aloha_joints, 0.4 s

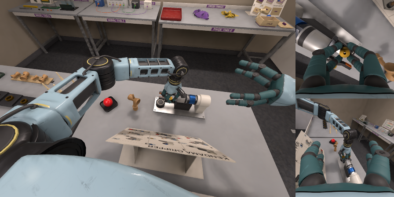R joints 20 44 0 113 116 -74 31, 455 -150 1223, 17 96 -20, 97 -13 21, 112, tips 19 -66 131, 19 66 131, -19 66 131, -19 -66 131. L joints 78 15 -91 72 -99 82 -165, 526 42 956, 0 0 -100, -74 67 0, 10, tips 19 13 131, 19 -13 131, -19 -13 131, -19 13 131. Torso joints 790. Base. Camera 123 25 1480, 55 21 -81, 36 -93 0
[1.368, 0.266, -1.593, 1.250, -1.735, 1.434, -2.876, 0.09, 0.019, 0.013, 0.131, 0.019, -0.013, 0.131, -0.019, -0.013, 0.131, -0.019, 0.013, 0.131, 0.355, 0.773, 0.000, 1.978, 2.022, -1.285, 0.532, 1.00, 0.019, -0.066, 0.131, 0.019, 0.066, 0.131, -0.019, 0.066, 0.131, -0.019, -0.066, 0.131, 0.790, 0.000, 0.000, 0.000]

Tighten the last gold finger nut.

[1.333, 0.263, -1.530, 1.251, -1.784, 1.476, -2.055, 0.09, 0.019, 0.013, 0.131, 0.019, -0.013, 0.131, -0.019, -0.013, 0.131, -0.019, 0.014, 0.131, 0.352, 0.772, 0.001, 1.978, 2.021, -1.285, 0.529, 1.00, 0.019, -0.066, 0.131, 0.019, 0.066, 0.131, -0.019, 0.066, 0.131, -0.019, -0.066, 0.131, 0.791, 0.000, 0.000, 0.000]
